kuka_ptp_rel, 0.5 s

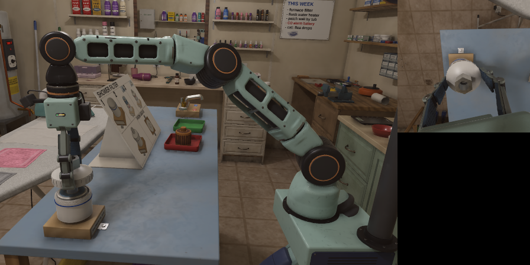R joints 9 46 37 49 -26 91 -171, 644 68 1001, 0 -1 -100, 15 -99 1, 88. Torso joints 237. Base. Camera 387 727 1329, -5 -95 -32, -100 4 3

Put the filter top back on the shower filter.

PTP_REL {A1 0.66, A2 0.52, A3 0.17, A4 4.71, A5 -0.13, A6 -4.69, A7 -0.09}
GRIP(78.5)
